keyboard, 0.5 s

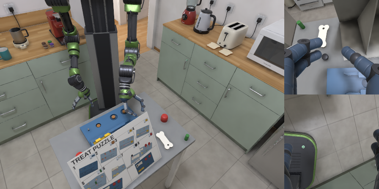R -419 1105 944, -15 92 -36, -87 -29 -39, 126, tips 0 -75 146, 12 74 147, -12 74 147. L 13 787 644, 59 60 -54, -79 29 -54, 31, tips 0 25 145, 12 -23 146, -12 -23 146. Base. Camera 1826, 3 71 70, 100 -4 0

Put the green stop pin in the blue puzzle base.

L> d118 s5 k1 q3 l1
